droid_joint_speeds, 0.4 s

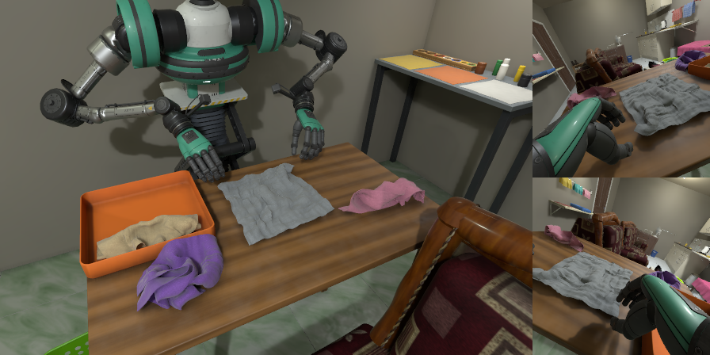R joints 4 54 -30 142 3 -56 69, 415 -112 50, 25 33 -91, 96 0 27, 28, tips 15 25 124, 21 68 126, 4 69 125, -13 69 122, -28 71 110. L joints 9 72 -33 139 8 -42 85, 427 147 49, 23 -39 -89, -97 -1 -25, 38, tips 15 -21 124, 21 -73 125, 4 -73 125, -13 -74 122, -28 -76 109. Torso joints 199. Base. Camera 1140 -333 541, -73 38 -56, 46 89 1

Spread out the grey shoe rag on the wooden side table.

[0.36, -0.10, -0.03, 0.07, 0.35, -0.52, -0.17, 0.50, 0.000, -0.014, 0.000, 0.000, 0.014, 0.000, 0.000, 0.014, 0.000, 0.000, 0.014, 0.000, 0.000, 0.014, 0.000, 0.34, -0.02, -0.01, 0.13, 0.51, -0.48, -0.30, 0.50, 0.000, 0.003, 0.000, 0.000, -0.006, 0.000, 0.000, -0.006, 0.000, 0.000, -0.006, 0.000, 0.000, -0.006, 0.000, 0.001, 0.000, 0.000, 0.000]
